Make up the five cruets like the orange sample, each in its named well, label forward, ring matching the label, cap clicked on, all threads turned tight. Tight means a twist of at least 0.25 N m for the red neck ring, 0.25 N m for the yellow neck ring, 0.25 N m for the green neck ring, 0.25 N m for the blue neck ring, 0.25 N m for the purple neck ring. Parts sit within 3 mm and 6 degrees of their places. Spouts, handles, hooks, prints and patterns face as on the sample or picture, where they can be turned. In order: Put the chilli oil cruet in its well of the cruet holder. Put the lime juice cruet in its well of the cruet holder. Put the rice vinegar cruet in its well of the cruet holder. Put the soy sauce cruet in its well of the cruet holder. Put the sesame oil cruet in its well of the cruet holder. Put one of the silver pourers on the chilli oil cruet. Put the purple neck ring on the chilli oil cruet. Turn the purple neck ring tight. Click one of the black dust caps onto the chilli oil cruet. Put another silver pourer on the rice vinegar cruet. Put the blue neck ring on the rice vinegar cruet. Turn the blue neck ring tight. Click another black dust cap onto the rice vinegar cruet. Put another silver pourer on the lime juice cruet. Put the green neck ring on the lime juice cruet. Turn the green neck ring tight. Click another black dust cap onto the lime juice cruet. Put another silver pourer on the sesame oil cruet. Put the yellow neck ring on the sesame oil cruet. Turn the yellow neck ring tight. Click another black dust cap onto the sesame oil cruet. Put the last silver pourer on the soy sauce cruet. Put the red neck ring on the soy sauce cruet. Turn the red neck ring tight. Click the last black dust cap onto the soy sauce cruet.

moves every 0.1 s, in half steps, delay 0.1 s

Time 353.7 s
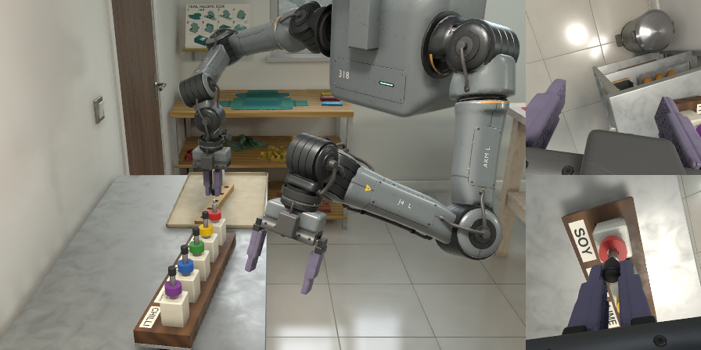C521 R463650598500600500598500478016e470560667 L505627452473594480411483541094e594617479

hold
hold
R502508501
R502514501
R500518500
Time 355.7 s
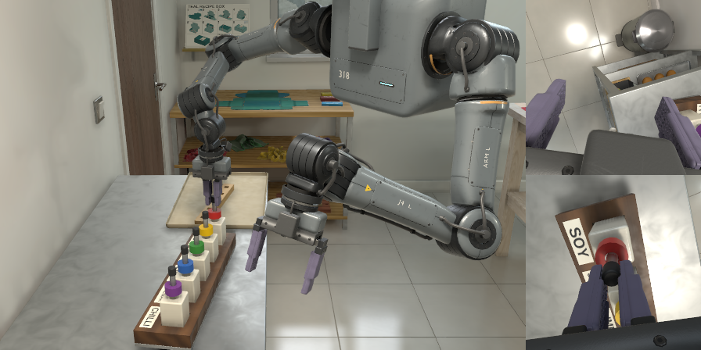C521 R463656598500600500598500478016e470563666 L505627453473594480411483541094e594617479

hold
hold
R501512498
R500526500500500500515
R500520500
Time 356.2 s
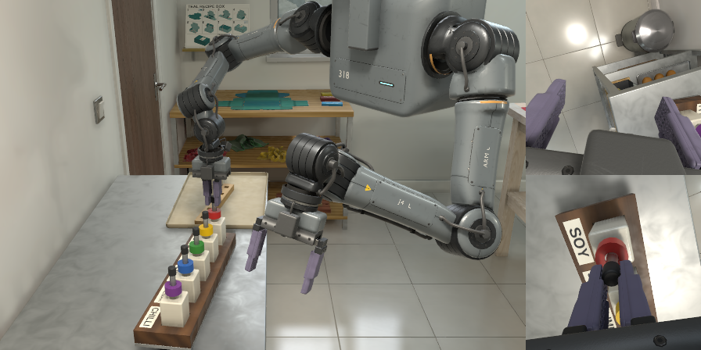C521 R463657598500600500598500478016e470563666 L505627453473594480411483541094e594617479

hold
hold
hold
hold
hold
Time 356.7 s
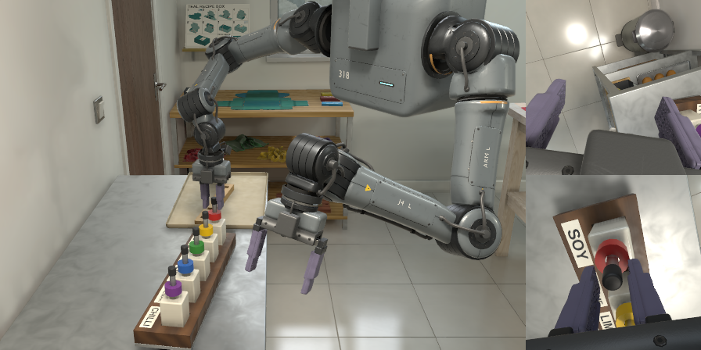C521 R463659598500600500598500478031e470564666 L505627453473594480411483541094e594617479

hold
R501480504
R499458510
R497442530
R499436552500500500529
R498438566
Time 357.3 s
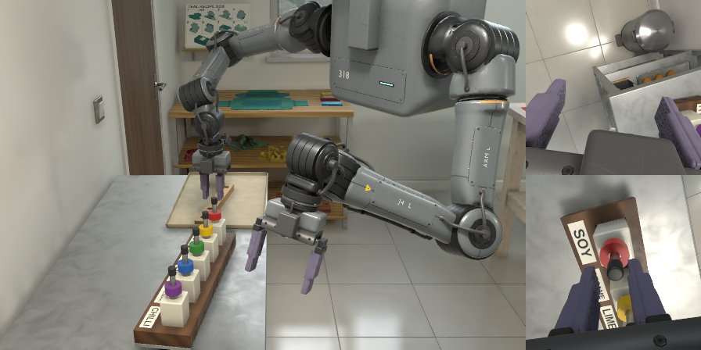C521 R463650601500600500598500478031e471558669 L505627452473594480411483541094e594617479

R500448569
R499462558
R498474539
R500486521
hold
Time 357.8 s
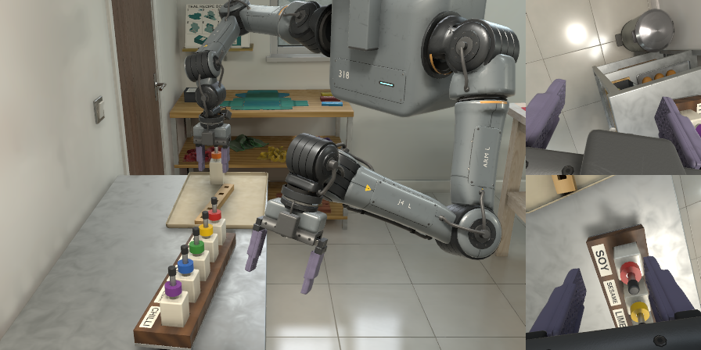C521 R463638617500600500598500478060e480537681 L505627453473594480411483541094e594617479

hold
hold
hold
hold
hold
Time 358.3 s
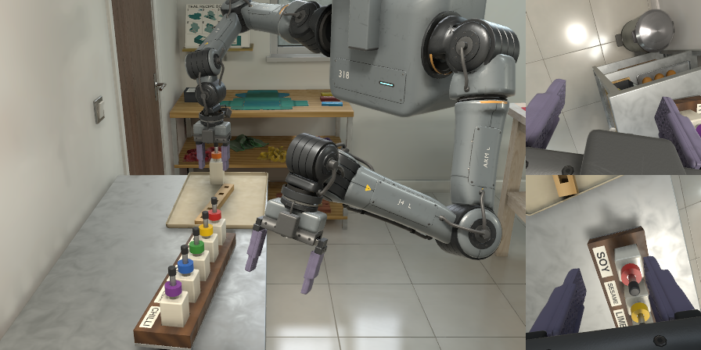C521 R463637618500600500598500478060e481536681 L505627453473594480411483541094e594617479

hold
hold
hold
hold
hold
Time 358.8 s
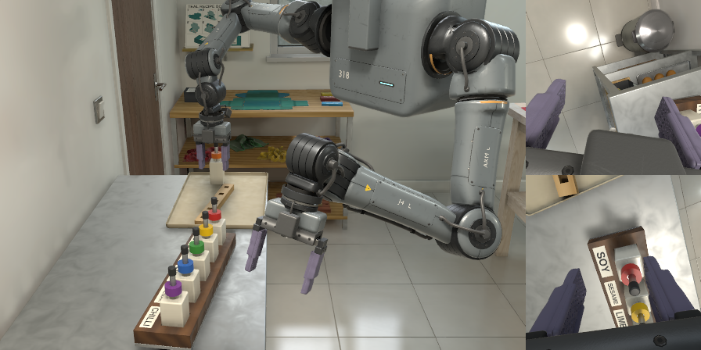C521 R463637618500600500598500478060e481536681 L505627453473594480411483541094e594617479

done
